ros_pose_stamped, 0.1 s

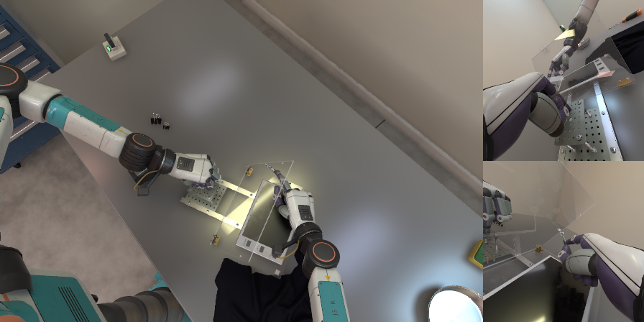R 525 -40 47, -9 57 -82, 71 61 35, 0, tips 33 78 94, 27 118 112, 5 29 74, -8 26 69, -19 29 65. L 409 100 70, 17 -30 -94, -66 67 -33, 0, tips 21 -44 80, 20 -40 114, 6 -36 87, -9 -31 78, -20 -32 71. Camera 362 -181 886, 18 32 -93, 76 -64 -8
right_pose: {position: {x: 0.5250, y: -0.0399, z: 0.0468}, orientation: {x: -0.355, y: -0.884, z: -0.261, w: 0.156}}
right_gripper: {position: 0.0000}
right_thumb: {thumb_x: 0.0327, thumb_y: 0.0782, thumb_z: 0.0941}
right_index: {index_x: 0.0270, index_y: 0.1182, index_z: 0.1118}
right_middle: {middle_x: 0.0054, middle_y: 0.0289, middle_z: 0.0741}
right_ring: {ring_x: -0.0084, ring_y: 0.0257, ring_z: 0.0685}
right_little: {little_x: -0.0194, little_y: 0.0285, little_z: 0.0646}
left_pose: {position: {x: 0.4093, y: 0.0996, z: 0.0701}, orientation: {x: -0.365, y: 0.915, z: -0.172, w: 0.022}}
left_gripper: {position: 0.0000}
left_thumb: {thumb_x: 0.0215, thumb_y: -0.0443, thumb_z: 0.0802}
left_index: {index_x: 0.0197, index_y: -0.0397, index_z: 0.1142}
left_middle: {middle_x: 0.0060, middle_y: -0.0363, middle_z: 0.0869}
left_ring: {ring_x: -0.0089, ring_y: -0.0313, ring_z: 0.0783}
left_little: {little_x: -0.0196, little_y: -0.0323, little_z: 0.0709}

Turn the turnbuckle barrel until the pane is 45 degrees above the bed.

right_pose: {position: {x: 0.5277, y: -0.0476, z: 0.0535}, orientation: {x: -0.349, y: -0.887, z: -0.257, w: 0.158}}
right_thumb: {thumb_x: 0.0333, thumb_y: 0.0779, thumb_z: 0.0944}
right_index: {index_x: 0.0300, index_y: 0.1081, index_z: 0.1164}
right_middle: {middle_x: 0.0053, middle_y: 0.0292, middle_z: 0.0738}
right_ring: {ring_x: -0.0087, ring_y: 0.0257, ring_z: 0.0687}
right_little: {little_x: -0.0185, little_y: 0.0287, little_z: 0.0644}
left_pose: {position: {x: 0.4096, y: 0.1018, z: 0.0608}, orientation: {x: -0.367, y: 0.915, z: -0.168, w: 0.021}}
left_thumb: {thumb_x: 0.0213, thumb_y: -0.0448, thumb_z: 0.0799}
left_index: {index_x: 0.0176, index_y: -0.0459, index_z: 0.1174}
left_middle: {middle_x: 0.0066, middle_y: -0.0366, middle_z: 0.0871}
left_ring: {ring_x: -0.0090, ring_y: -0.0311, ring_z: 0.0779}
left_little: {little_x: -0.0194, little_y: -0.0323, little_z: 0.0717}
